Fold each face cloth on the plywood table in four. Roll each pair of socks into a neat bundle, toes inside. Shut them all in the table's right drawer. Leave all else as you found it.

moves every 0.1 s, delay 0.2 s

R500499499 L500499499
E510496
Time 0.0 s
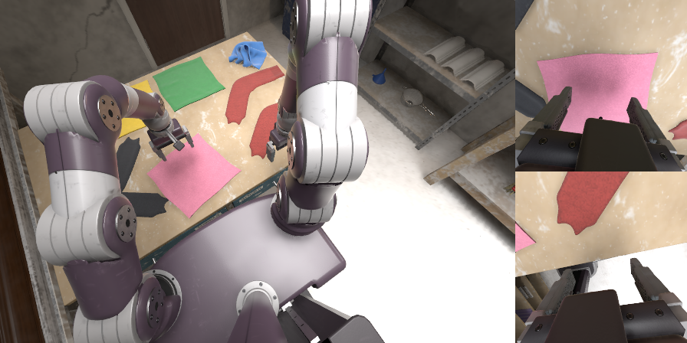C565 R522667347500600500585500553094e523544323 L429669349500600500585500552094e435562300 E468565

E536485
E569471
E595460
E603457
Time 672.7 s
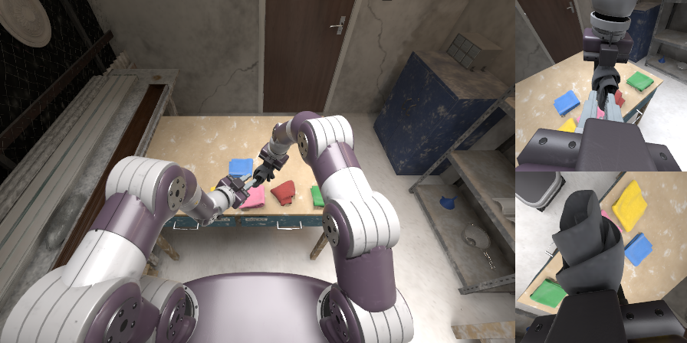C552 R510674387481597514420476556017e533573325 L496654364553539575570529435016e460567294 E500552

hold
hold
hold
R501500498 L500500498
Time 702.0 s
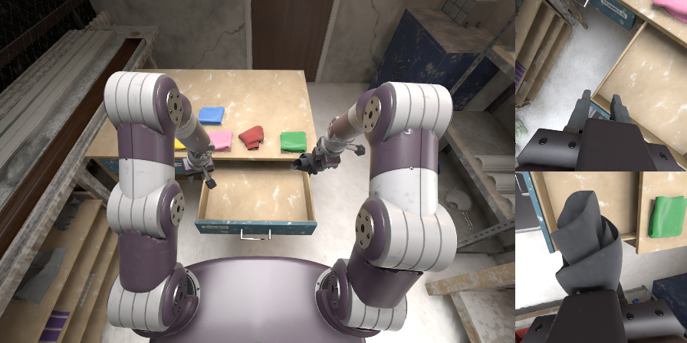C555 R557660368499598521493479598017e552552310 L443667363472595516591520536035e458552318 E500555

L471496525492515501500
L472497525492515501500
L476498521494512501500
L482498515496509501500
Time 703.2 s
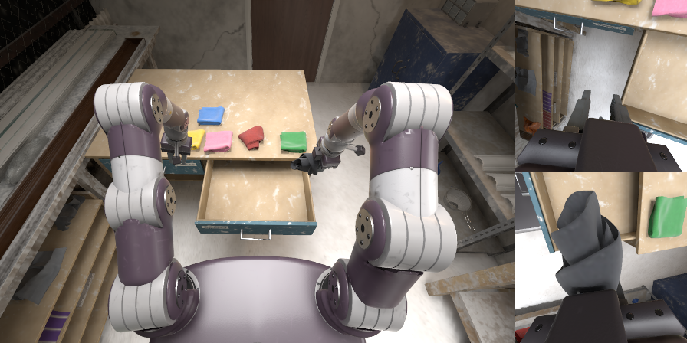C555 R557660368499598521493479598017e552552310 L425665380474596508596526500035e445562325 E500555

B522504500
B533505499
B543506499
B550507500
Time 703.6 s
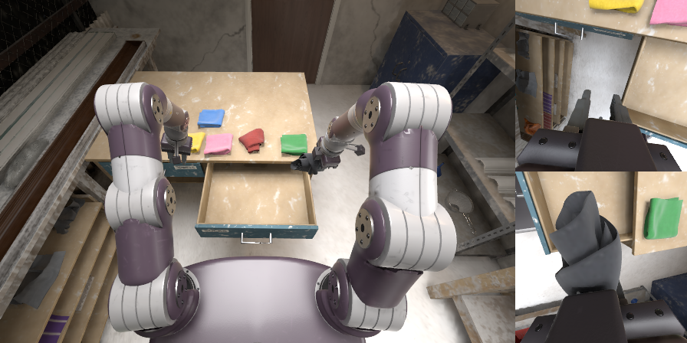C555 R557660369499598521493479598017e552552310 L424665381474596509596526500035e445562326 E500555

B555508500
B557509499
B556509499
B553508499
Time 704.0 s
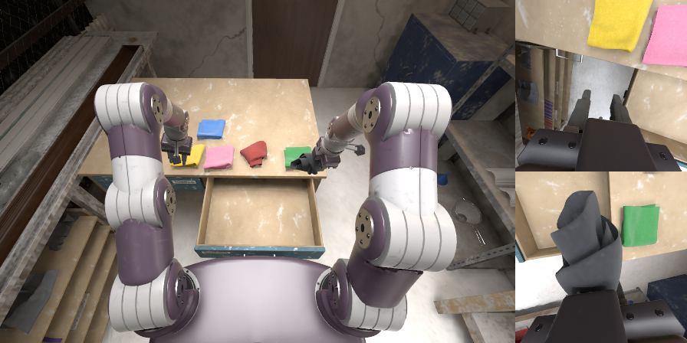C555 R557660368499598520493480598017e553552307 L425665380474596508596526500035e446562322 E500555

B547507500
B539506500
B529504500
B518502499
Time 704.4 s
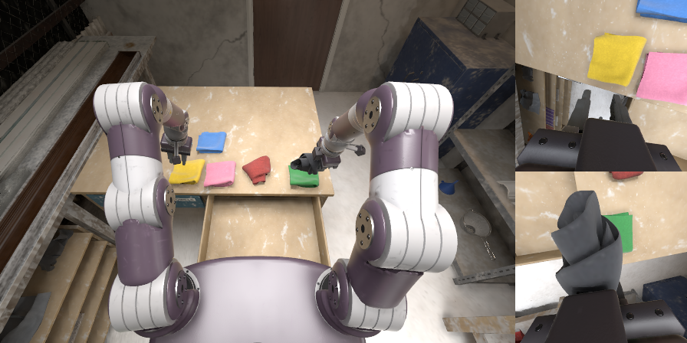C555 R557661367499598520493480598017e553551306 L425666379474596508596526500035e446561322 E500555

hold
hold
hold
hold
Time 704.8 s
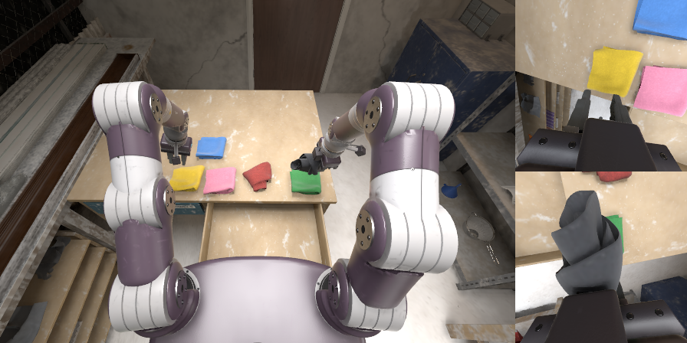C555 R557660367499598520493480598017e552551308 L425665379474596508596526500035e445561324 E500555

hold
hold
hold
hold
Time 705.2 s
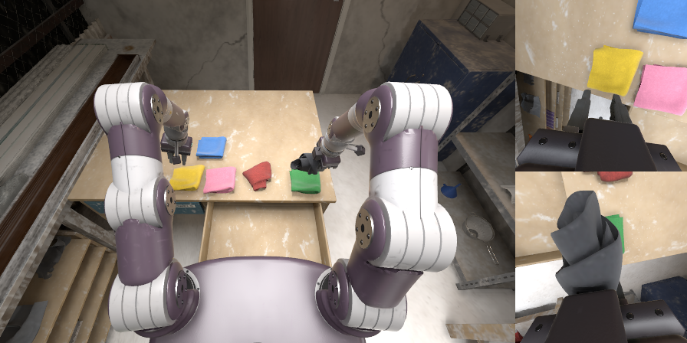C555 R557660368499598520493480598017e552552310 L425665380474596508596526500035e445562325 E500555

hold
hold
hold
hold
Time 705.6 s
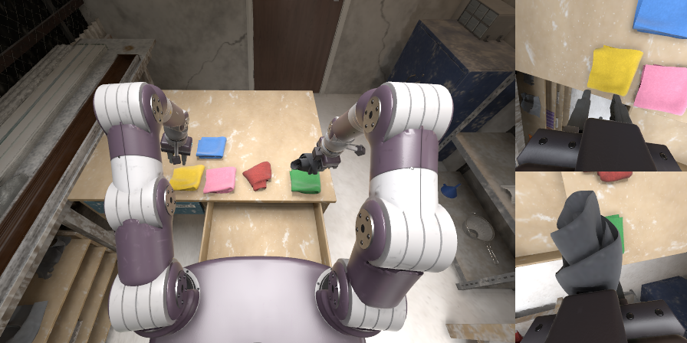C555 R557660368499598521493479598017e552552310 L425665380474596508596526500035e445561325 E500555

R500501496501503500500
R499502492502507500500
R499504488503512499500
R500506486503515498500
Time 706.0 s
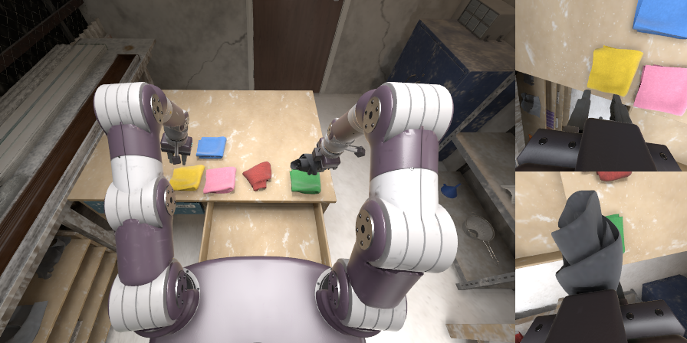C555 R557661367499598521497479598017e552551309 L425665380474596508596526500035e445562325 E500555

R500507485503516498500
R499507485504517499500
R498508484504517500500
R499508484504517499500
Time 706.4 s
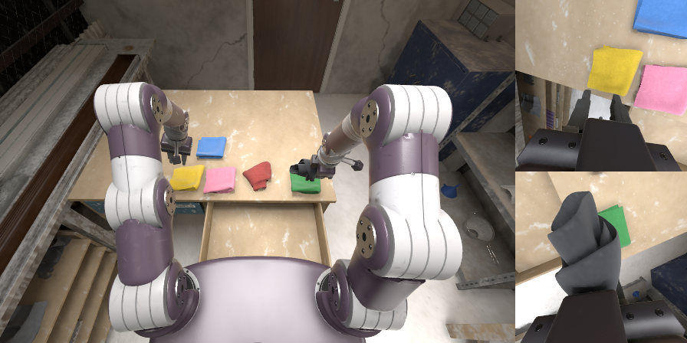C555 R556664362507596525517474595017e550551307 L425665380474596508596526500035e445562325 E500555

R499509484503517499500
R499509485503517499500
R499509484504517499500
R500509484504516499500
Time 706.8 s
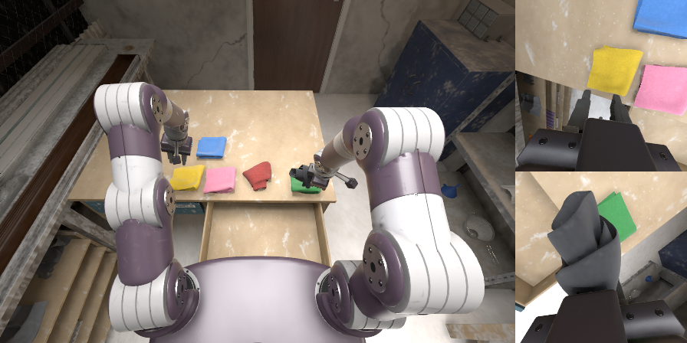C555 R556668355515595528540468586017e547555301 L425665380474596508596526500035e445562325 E500555

R500509484503517498500e494511489
R499509484503517498500e493510493 Le500502500
R499509483503517498500e493510494 Le500501501
R500509482502517497500e493507498
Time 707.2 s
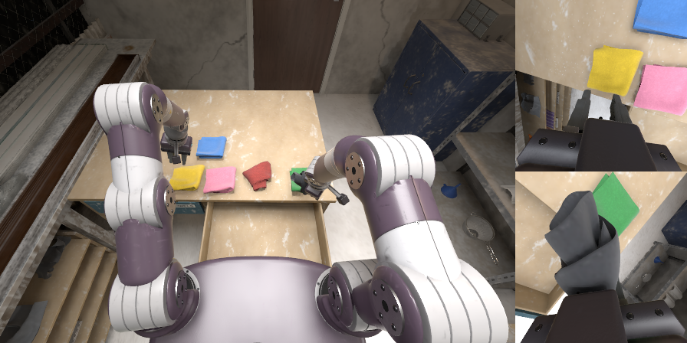C555 R555672349524593529558462572016e545560294 L425665380474596508596526500035e445561326 E500555

R500509481502517497500e492508501 Le500501501
R499509482502517497500e492506503
R499509482502516497500e491506506
R499510482501516497500e491506508
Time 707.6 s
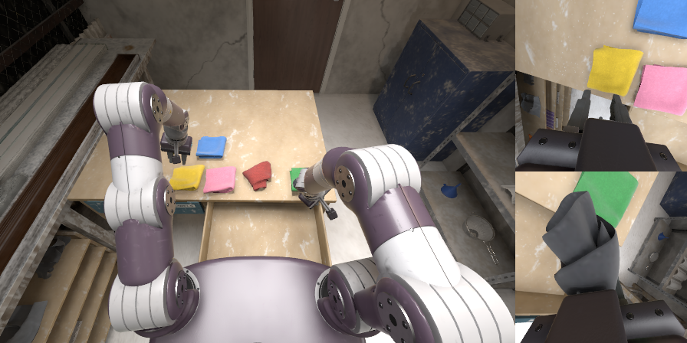C555 R555676342535590525573457554016e541564291 L425665380474596508596526500035e445561325 E500555

R499511482501517497500e490508510
R500511484502517497500e490509511
R500512486502516497500e490510513
R500515487502516497500
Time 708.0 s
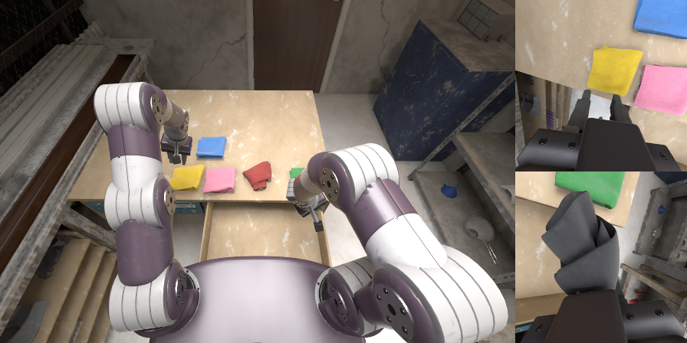C555 R554681334545588517581452534016e537567294 L425665380474596508596526500035e445562325 E500555

R501519488502514497500
R502523490501512497500
R503529491501511497500
R503534492501510498500e492531521
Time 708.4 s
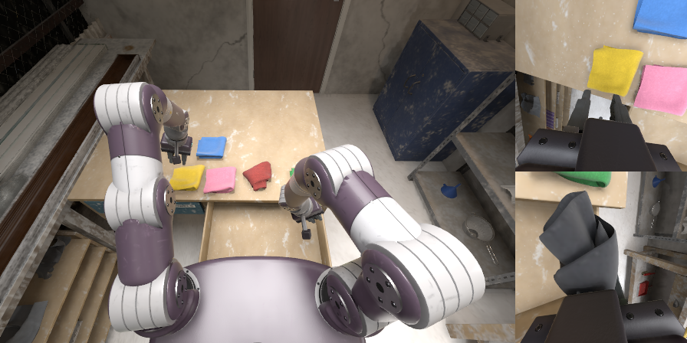C555 R554689329552585508584448514016e533574299 L425665380474596508596526500035e445562325 E500555

R503536495501508498500
R504535497501506498500
R505534498
R505533499501500500500
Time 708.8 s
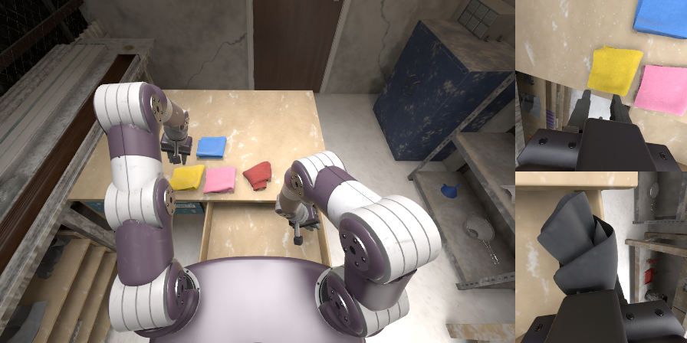C555 R556704327556583500583444501016e529588307 L425665380474596508596526500035e445561325 E500555

R504527499
R502518500
R501509500
R501502499500500500500
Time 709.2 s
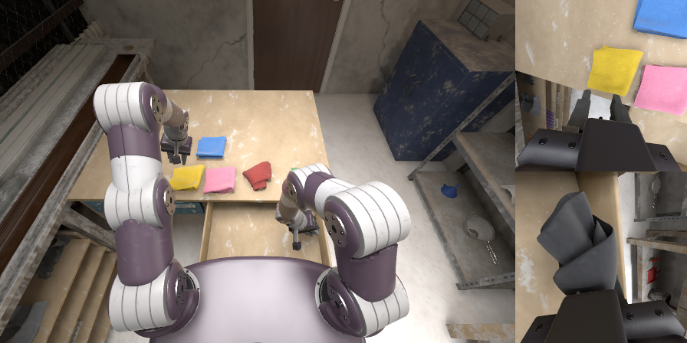C555 R558717326557582500582443500016e529602311 L425665380474596508596526500035e445561325 E500555

hold
hold
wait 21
R501503500
R502507500501500499500
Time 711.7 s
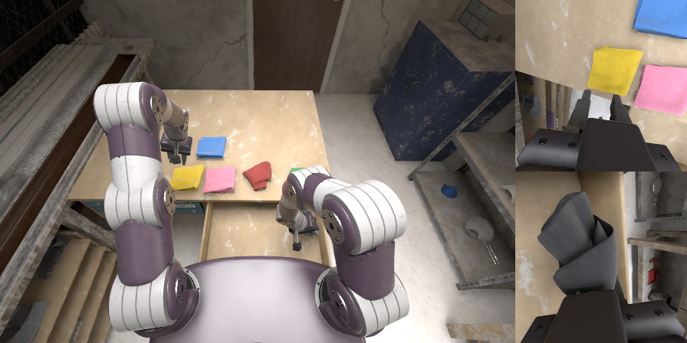C555 R558719326557582500582443500016e529604311 L425665380474596508596526500035e445561325 E500555

R502510499
R501512499500500499500
R500513500500500499500
R498513500501500499500
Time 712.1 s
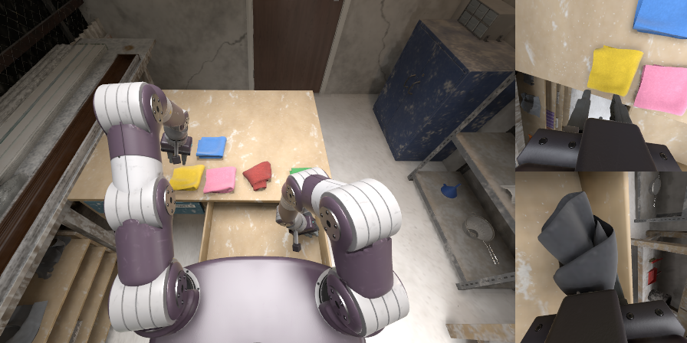C555 R558722326558581500581442500016e529607311 L425665380474596508596526500035e445561325 E500555

R495513499501500499500
R492512499
R490510499500500499500
R489508500
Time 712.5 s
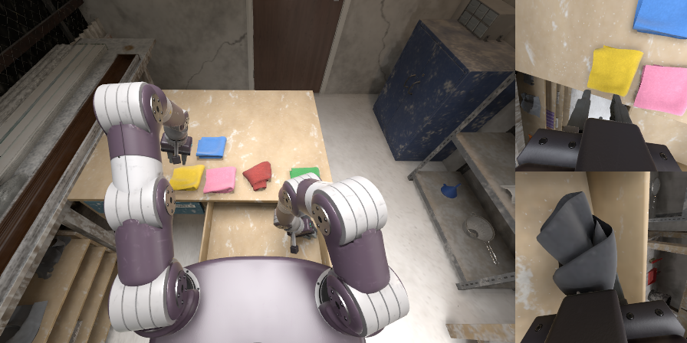C555 R557728327560580500580440500016e527614312 L425665380474596508596526500035e445561325 E500555

R490505500500500499500
R493503500
R497501499
R499500499501500500500
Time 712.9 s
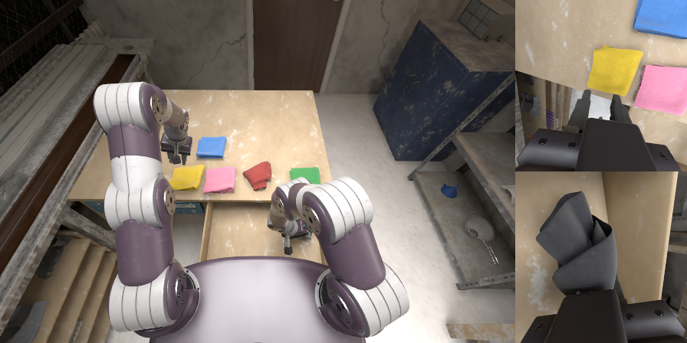C555 R553732327561579500579439500016e523618312 L425665380474596508596526500035e445561325 E500555

hold
hold
hold
hold
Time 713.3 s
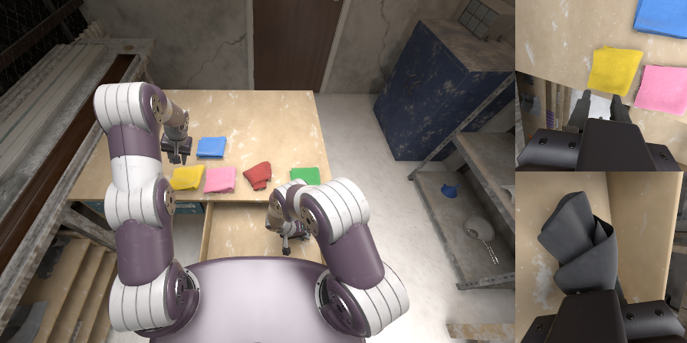C555 R552732327562579500579438500016e522619312 L425665380474596508596526500035e445561325 E500555

R501499500
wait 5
R500500500500500498500
R500500500500500497500
R500500499500500495500
R500500500500500494500
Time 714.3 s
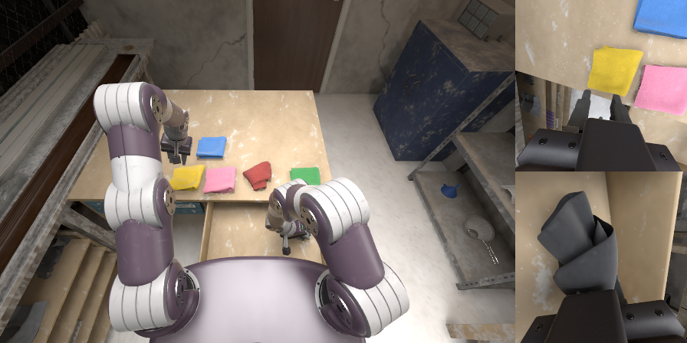C555 R552732327562578500578438500016e522620312 L425665380474596508596526500035e445561325 E500555

R500501500501500493500
R500500499501500493500
R500500498500500494500
R500500499500500496500
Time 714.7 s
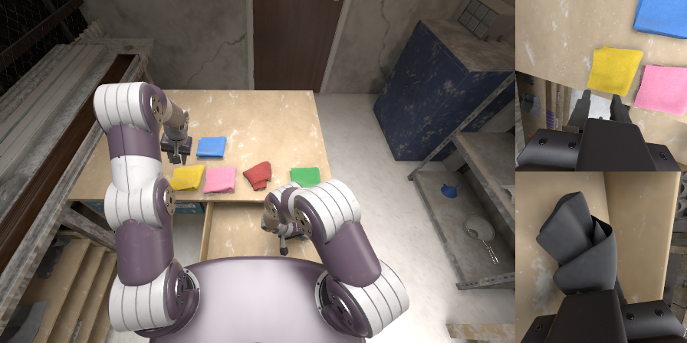C555 R552733327569573500573431500016e519624311 L425665380474596508596526500035e445561325 E500555

hold
hold
hold
hold
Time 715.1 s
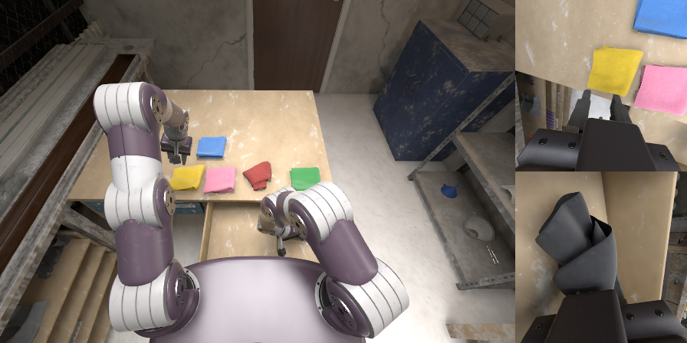C555 R552733327573568500568427500016e517627311 L425665380474596508596526500035e445561325 E500555

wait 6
R503497500500500500516
R505495500
R504496499
hold
hold
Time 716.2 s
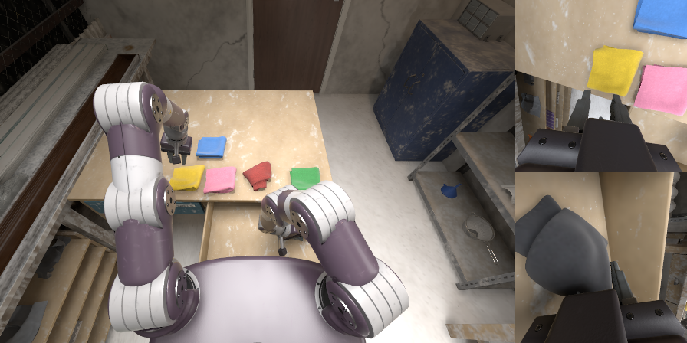C555 R552732327573568500568427500032e518625311 L425665380474596508596526500035e445561325 E500555

hold
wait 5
R502497499500500500514
R503496499
R502497500
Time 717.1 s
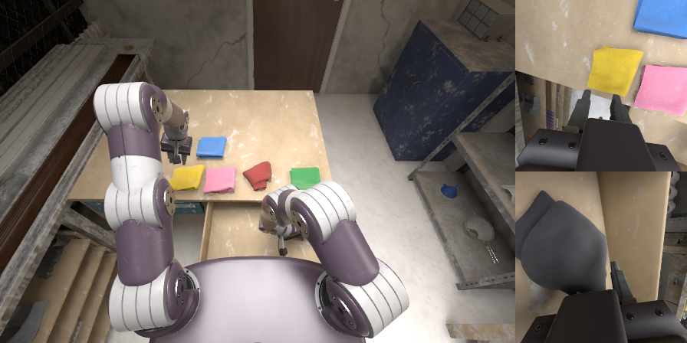C555 R553732327573568500568427500032e518625311 L425665380474596508596526500035e445561325 E500555

hold
R501499499
hold
hold
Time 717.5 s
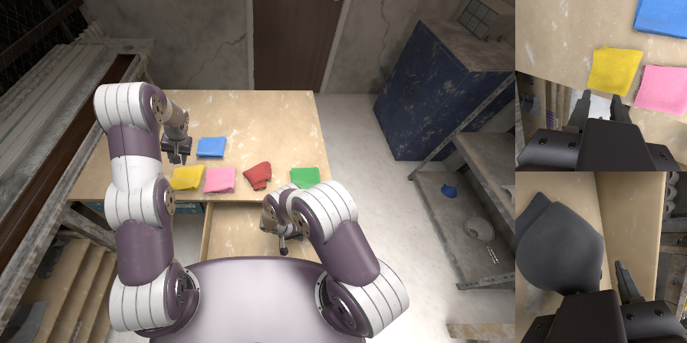C555 R554731327573568500568427500046e519624311 L425665380474596508596526500035e445561325 E500555

hold
R500499497
R500499494
R501499490
R501499487
R500499486
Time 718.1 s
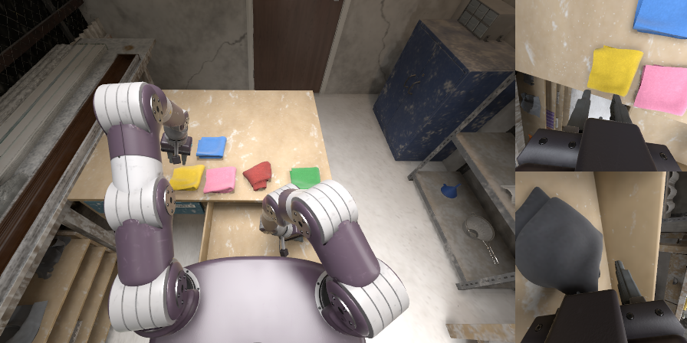C555 R553731325573568500568427500046e518624311 L425665380474596508596526500035e445561325 E500555

R500498486
R501498487
R500497487
R500497489
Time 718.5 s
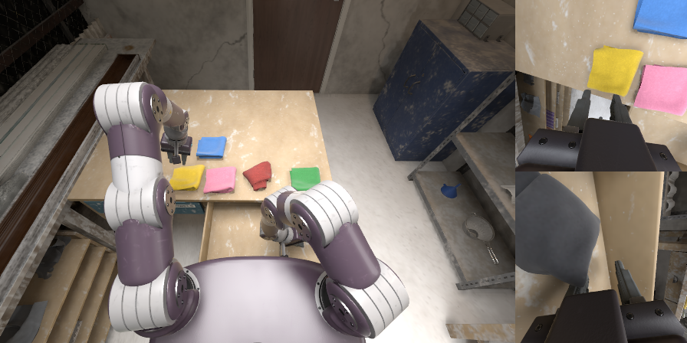C555 R553730320573568500568427500046e517623309 L425665380474596508596526500035e445561325 E500555

R500498493
R501499495
hold
hold
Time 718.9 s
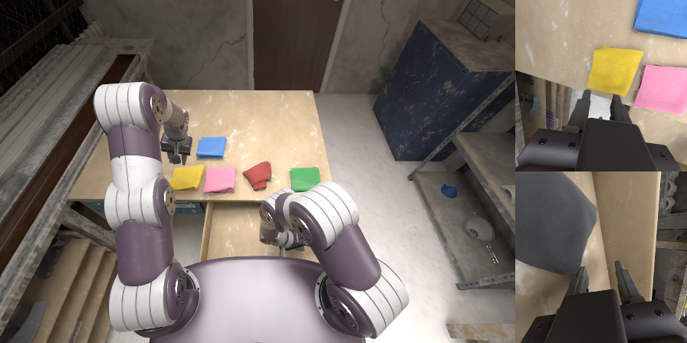C555 R553730316573568500568427500046e516622307 L425665380474596508596526500035e445561325 E500555

hold
R499491498501500502509
R496481496501500504500
R492471497500500507500
R489465499500500509500
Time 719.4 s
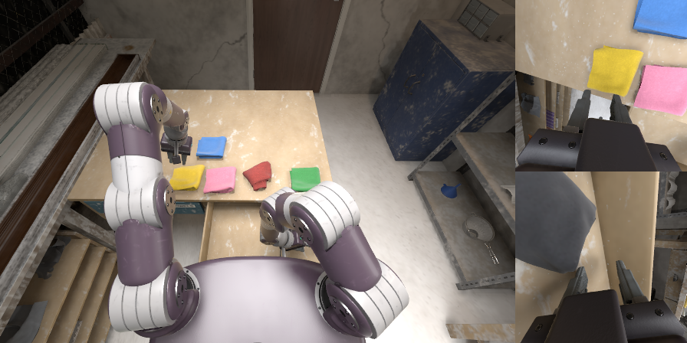C555 R553728315572569500569428500055e516620306 L425665380474596508596526500035e445561325 E500555

R485464506502499511500e504451499 Le500500501
R481466513503498512500e505453499 Le501500501
R478468520503497513500
R477470524503497513500
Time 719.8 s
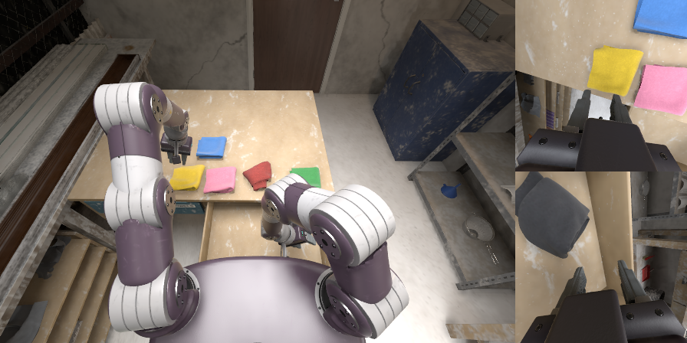C555 R548715316562578503578438500055e517601305 L425665380474596508596526500035e445562326 E500555

R477471526502497513500
R478473527502497513500
R479475530502497512500
R480476532501496512500
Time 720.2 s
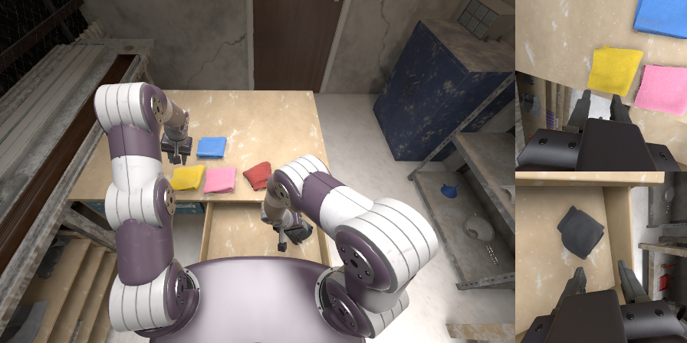C555 R537702326545589509589455502055e521584303 L425665380474596508596526500035e445562326 E500555

R481477533501496512500
R481477535501496513500
R481480536501496513500
R481483538501495512500
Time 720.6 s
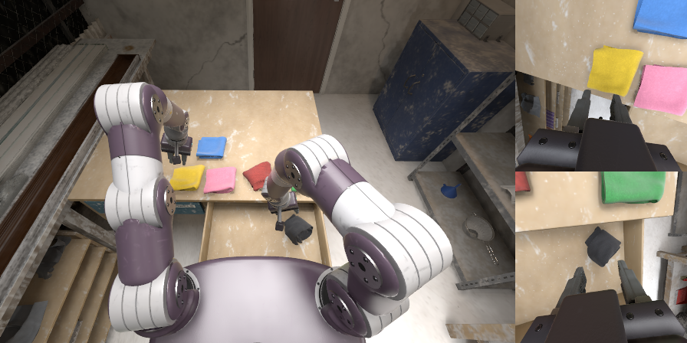C555 R528691341527595513596472506055e525573305 L425665380474596508596526500035e445562325 E500555

R482487538500495512500
R482490537498495512500
R483493537495495512500
R483494536492494512500
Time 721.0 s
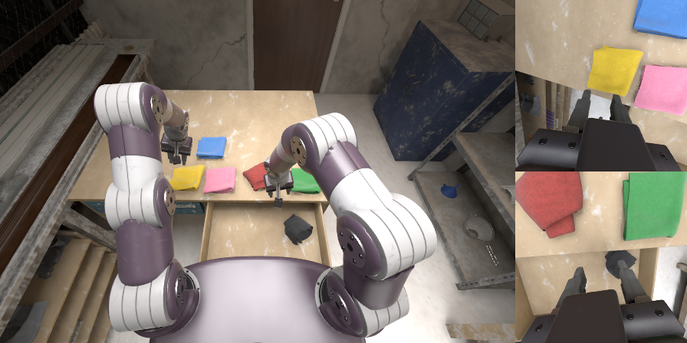C555 R520684357508599515599490513055e528568313 L425665380474596508596526500035e445562325 E500555

R482495536491493512500
R483496536491493512500
R487497530493495510500
R491498521495497507500
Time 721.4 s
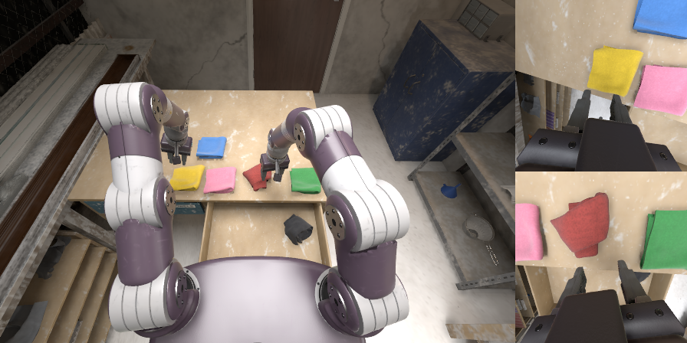C555 R513681373491599504597508521055e530573324 L425665380474596508596526500035e445562325 E500555

R495499510497498504500
hold
hold
hold
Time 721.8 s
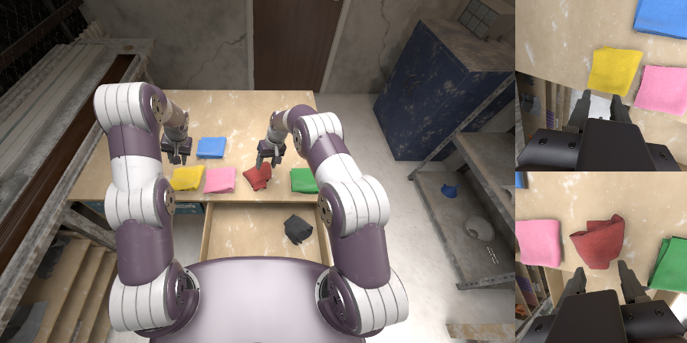C555 R508681383480598494594521525055e532583330 L425665380474596508596526500035e445561325 E500555

hold
hold
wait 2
R501499498
hold
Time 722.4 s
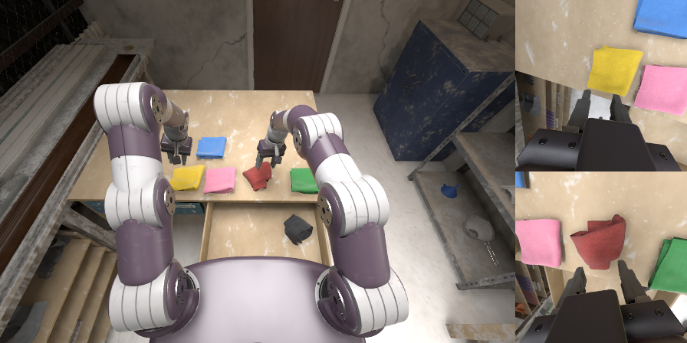C555 R508681383480598494594521525055e532583331 L425665380474596508596526500035e445562325 E500555

hold
hold
R501505500500501500524
R502512500500502499500
R503519501501502499500
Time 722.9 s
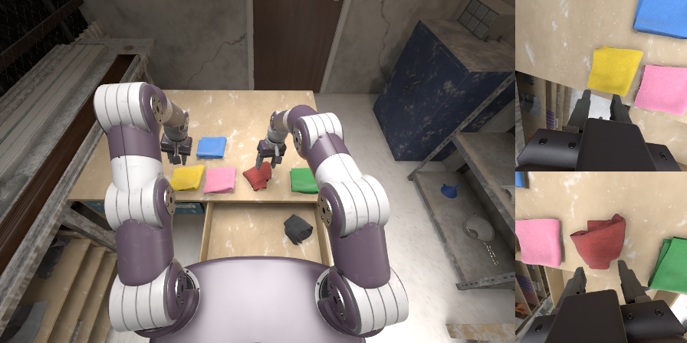C555 R508681383480598494594521525055e532583331 L425665380474596508596526500035e445562325 E500555

R503522503501503500500
R503520502500503500500
R503515501
R502507500501501500500
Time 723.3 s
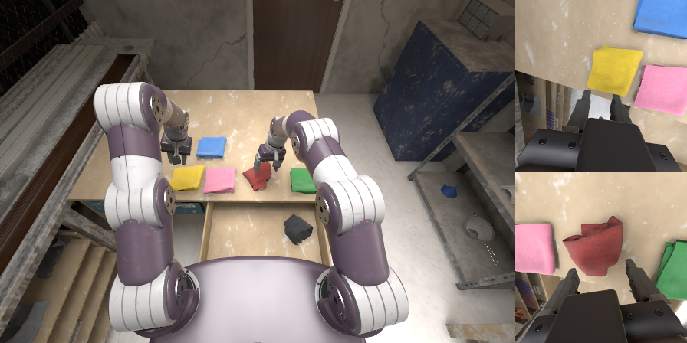C555 R509688384480598495595520522079e532589332 L425665380474596508596526500035e445562325 E500555

hold
R500499498
hold
hold
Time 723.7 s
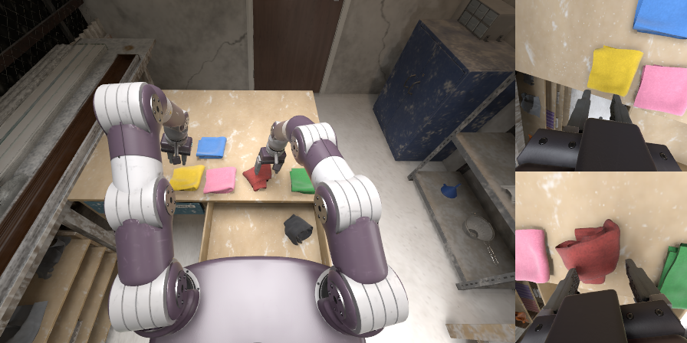C555 R510693385480598496596520520079e532592333 L425665380474596508596526500035e445561325 E500555

R500502499
R500506499
R499510499
R499513499
